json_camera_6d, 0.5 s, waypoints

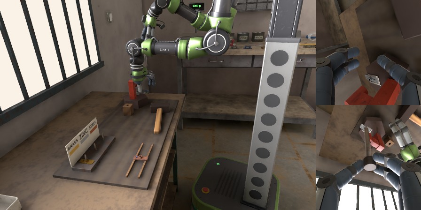R -71 -324 1132, -27 94 20, 45 31 -83, 13, tips 0 -15 145, 12 16 146, -12 15 146. L -44 -91 1105, 38 47 80, -45 85 -28, 30, tips 0 24 145, 12 -23 147, -12 -23 146. Base. Camera 1300, -6 -91 -42
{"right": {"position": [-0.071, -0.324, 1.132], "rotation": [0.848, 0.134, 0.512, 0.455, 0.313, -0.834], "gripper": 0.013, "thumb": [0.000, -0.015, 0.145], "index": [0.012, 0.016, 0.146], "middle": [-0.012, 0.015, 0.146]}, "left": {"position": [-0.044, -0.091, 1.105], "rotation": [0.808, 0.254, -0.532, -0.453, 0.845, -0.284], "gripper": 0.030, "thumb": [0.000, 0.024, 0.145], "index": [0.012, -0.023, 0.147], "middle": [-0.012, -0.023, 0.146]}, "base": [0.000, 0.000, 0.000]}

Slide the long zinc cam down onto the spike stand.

{"right": {"position": [0.012, -0.349, 1.177], "rotation": [0.772, 0.090, 0.629, 0.585, 0.286, -0.759], "gripper": 0.000, "thumb": [0.000, -0.003, 0.141], "index": [0.012, 0.006, 0.143], "middle": [-0.012, 0.007, 0.143]}, "left": {"position": [-0.053, -0.125, 1.178], "rotation": [0.980, -0.197, 0.032, 0.192, 0.885, -0.424], "gripper": 0.030, "thumb": [0.000, 0.024, 0.145], "index": [0.012, -0.024, 0.147], "middle": [-0.012, -0.023, 0.146]}, "base": [0.000, 0.000, 0.000]}
